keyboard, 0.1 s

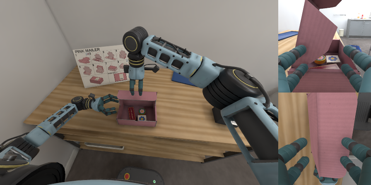R -9 343 341, 0 100 0, -5 0 -100, 55, tips 19 -36 131, 19 36 132, -19 36 131, -19 -36 131. L -143 483 334, 100 0 -5, -5 0 -100, 60, tips 19 38 131, 19 -38 131, -19 -38 131, -19 38 131. Base. Head 8 48. Camera 1395, 0 74 67, 100 0 0

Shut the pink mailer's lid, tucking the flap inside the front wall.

R> a1 f8 s2 x1 L> d2 f2
